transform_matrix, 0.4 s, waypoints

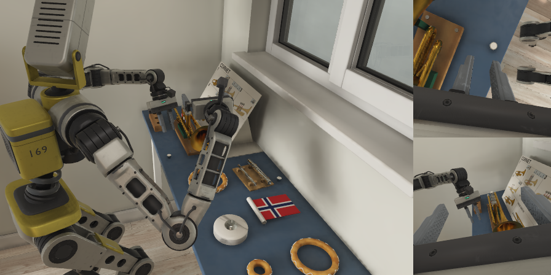R 397 -206 349, 42 91 -7, 91 -42 2, 110. L 428 47 110, -3 -44 -90, -98 17 -5, 26. Base. Camera -200 -924 763, 56 65 -52, 77 -64 2
right matrix: 0.012 0.909 0.417 0.397 0.076 -0.416 0.906 -0.206 0.997 0.021 -0.074 0.349; gripper: 0.110
left matrix: -0.170 -0.985 -0.030 0.428 -0.883 0.166 -0.438 0.047 0.437 -0.048 -0.898 0.110; gripper: 0.026
base: 0.000 0.000 0.000

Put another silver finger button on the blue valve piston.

right matrix: 0.012 0.909 0.417 0.398 0.075 -0.417 0.906 -0.206 0.997 0.021 -0.074 0.348
left matrix: 0.326 -0.914 0.240 0.395 -0.748 -0.405 -0.525 0.023 0.578 -0.009 -0.816 0.077
